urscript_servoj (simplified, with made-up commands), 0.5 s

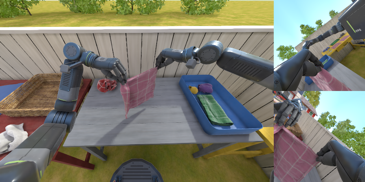R joints 103 56 -90 105 100 -32 -2, 538 -118 1122, 30 36 -88, 56 68 47, 0, tips 15 45 125, 23 52 126, 6 50 127, -13 47 122, -28 49 109. L joints 56 20 -16 94 111 -97 -40, 411 65 1122, -15 -56 -82, 22 79 -58, 0, tips 12 -46 123, 22 -49 125, 6 -53 129, -12 -47 122, -27 -49 110. Torso joints 291. Base. Head 0 43. Camera 96 -1 1384, 70 0 -71, 0 -100 0
right: servoj([1.7970, 0.9723, -1.5727, 1.8253, 1.7371, -0.5533, -0.0304])
right: rq_move(255)
right: set_thumb([0.015, 0.045, 0.125])
right: set_index([0.023, 0.052, 0.126])
right: set_middle([0.006, 0.050, 0.127])
right: set_ring([-0.013, 0.047, 0.122])
right: set_little([-0.028, 0.049, 0.109])
left: servoj([0.9799, 0.3550, -0.2821, 1.6455, 1.9312, -1.6881, -0.7044])
left: rq_move(255)
left: set_thumb([0.012, -0.046, 0.123])
left: set_index([0.022, -0.049, 0.125])
left: set_middle([0.006, -0.053, 0.129])
left: set_ring([-0.012, -0.047, 0.122])
left: set_little([-0.027, -0.049, 0.110])
set_torso([0.291])
set_base([0.000, 0.000, 0.0000])
set_head([-0.0004, 0.7496])

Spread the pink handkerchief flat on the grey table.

right: servoj([1.7962, 0.9712, -1.5724, 1.8248, 1.7355, -0.5531, -0.0264])
right: set_thumb([0.020, 0.082, 0.105])
right: set_index([0.019, 0.028, 0.115])
right: set_middle([0.005, 0.037, 0.119])
right: set_little([-0.027, 0.048, 0.109])
left: servoj([0.9827, 0.3550, -0.2830, 1.6429, 1.9303, -1.6898, -0.7011])
left: set_thumb([0.020, -0.078, 0.105])
left: set_index([0.019, -0.029, 0.116])
left: set_middle([0.005, -0.037, 0.120])
set_base([0.000, 0.000, 0.0001])
